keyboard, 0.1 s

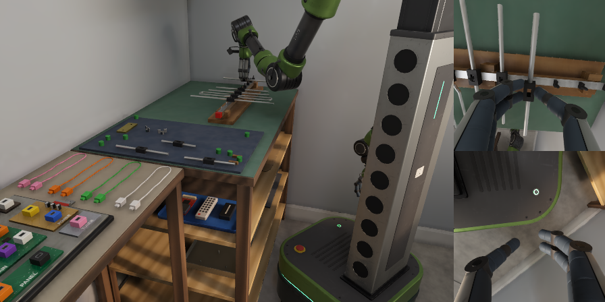R 627 845 1331, -7 99 10, -60 -12 79, 30, tips 0 -24 146, 12 23 147, -12 23 147. L 85 362 1571, 0 100 -1, 30 0 95, 13, tips 0 15 145, 12 -15 147, -12 -15 147. Base. Camera 1260, 0 42 91, 100 0 0

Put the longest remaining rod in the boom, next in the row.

R> x1 L> x13
